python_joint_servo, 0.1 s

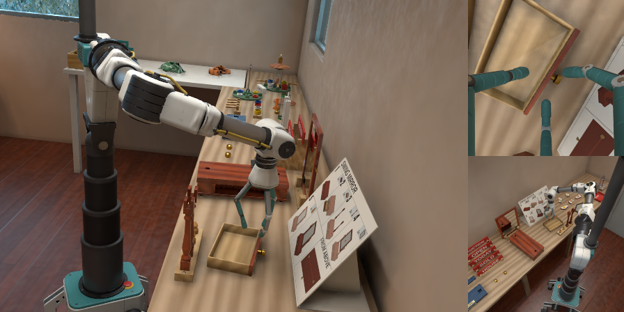R joints 52 98 -72 94 -86 70 -146, 344 -584 96, -1 1 -100, 79 -62 -1, 55, tips 0 -34 200, 29 17 200, -29 17 200. Torso joints 455. Base. Camera -259 -1526 784, 43 81 -39, 90 -43 9
arm.servo_j([0.915, 1.717, -1.257, 1.638, -1.499, 1.230, -2.555])
arm.gripper.move(0.055)
arm.move_thumb(0.000, -0.034, 0.200)
arm.move_index(0.029, 0.017, 0.200)
arm.move_middle(-0.029, 0.017, 0.200)
torso.move(0.455)
base.move(0.000, 0.000, 0.000)

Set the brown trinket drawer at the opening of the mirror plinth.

arm.servo_j([0.889, 1.687, -1.285, 1.577, -1.501, 1.176, -2.595])
arm.move_middle(-0.029, 0.016, 0.200)
